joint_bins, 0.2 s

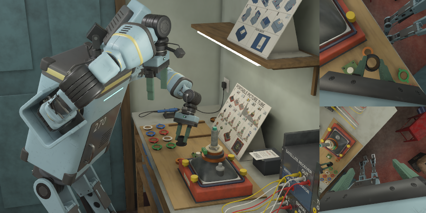R joints 148 37 -84 96 -56 113 -112, 403 -182 526, 0 0 -100, 0 -100 0, 110. L joints 64 86 -66 119 -73 63 -81, 321 342 113, -12 -49 -87, -98 22 1, 33. Torso joints 451. Base. Camera 845 -1352 926, -33 88 -34, 94 34 -2

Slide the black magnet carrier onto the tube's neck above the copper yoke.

128 128 128 128 128 128 128 255 161 115 121 127 130 147 149 0 128 128 128 128
